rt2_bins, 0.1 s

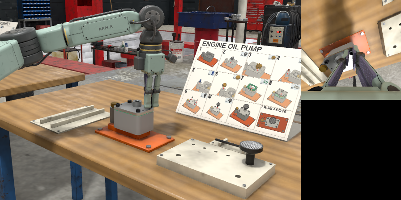R 763 223 119, -1 -1 -100, 2 -100 1, 9. Base. Camera 334 -716 420, 40 87 -28, 91 -41 1

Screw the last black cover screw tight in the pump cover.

0 128 128 127 128 128 171 215 128 128 128
